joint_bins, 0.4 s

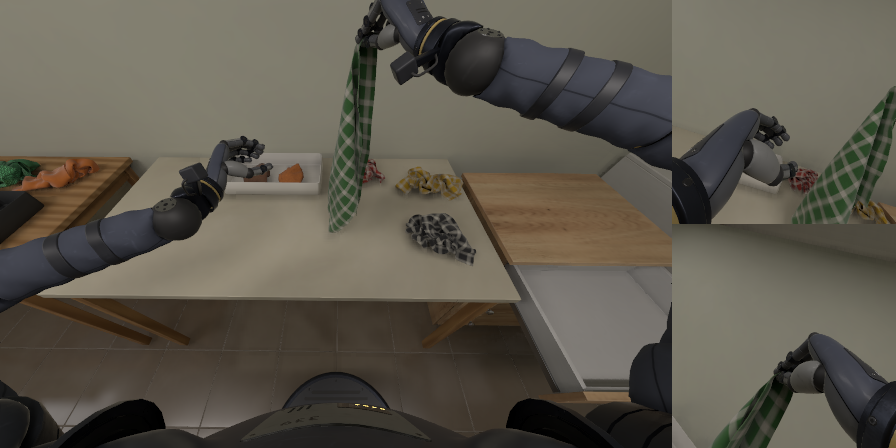R joints 107 44 -93 103 11 -26 90, 661 -53 1372, 73 47 -50, 41 28 87, 0, tips 12 45 124, 22 50 125, 3 51 127, -13 47 121, -28 49 109. L joints 61 68 -73 127 -15 -41 148, 574 168 1176, 60 -72 -34, -79 -45 -42, 34, tips 15 -22 124, 21 -71 125, 4 -71 126, -13 -72 122, -28 -74 109. Torso joints 765. Base. Head 0 50. Camera 127 0 1472, 64 0 -77, 0 -100 0

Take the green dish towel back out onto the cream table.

127 128 128 128 127 128 128 0 128 128 128 128 128 128 128 128 128 128 128 128 128 128 128 113 112 126 131 127 96 156 98 128 129 128 128 127 128 128 127 128 128 127 128 128 127 128 129 128 128 128 128 128
